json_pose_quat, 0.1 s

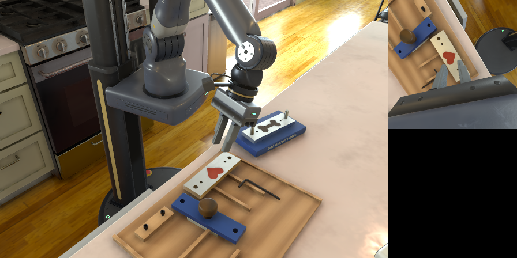R 399 -299 103, -16 -31 -94, -87 48 -1, 27. Base. Camera 630 -897 609, -37 72 -59, 89 46 0
{"arm": {"position": [0.399, -0.299, 0.103], "rotation": [0.152, 0.499, -0.848, 0.093], "gripper": 0.027}, "base": [0.000, 0.000, 0.000]}

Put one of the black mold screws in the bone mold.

{"arm": {"position": [0.386, -0.347, 0.103], "rotation": [0.115, 0.498, -0.856, 0.073]}}
